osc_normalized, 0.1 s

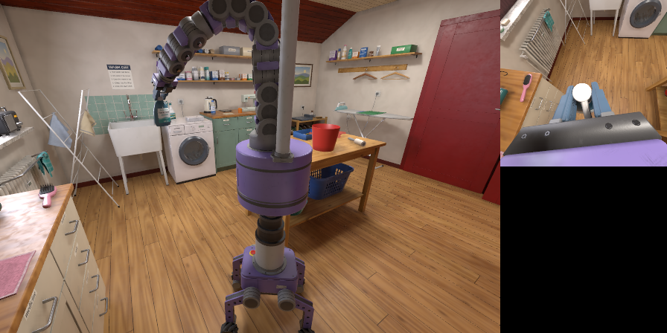R 547 -96 491, 59 -45 -67, -59 -81 1, 30. Base. Camera 34 912 553, 7 -92 -38, -100 -8 -1

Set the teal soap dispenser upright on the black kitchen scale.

[0.000, 0.000, 0.000, 0.000, 0.000, 0.000, 0.68, 0.070, -0.029, -0.023]
